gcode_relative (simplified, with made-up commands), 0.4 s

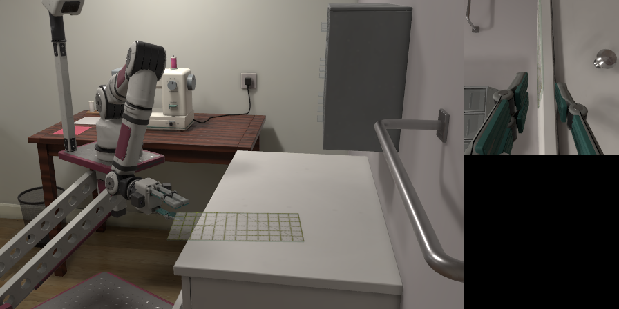R 61 -527 853, -9 -100 -5, 0 5 -100, 32. Camera -769 -1350 1375, 75 58 -31, 61 -79 -1

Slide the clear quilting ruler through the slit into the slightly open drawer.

G91 G1 X-3.1 Y-33.2 Z-0.4 A-2.0 B0.1 C0.5 S32.0
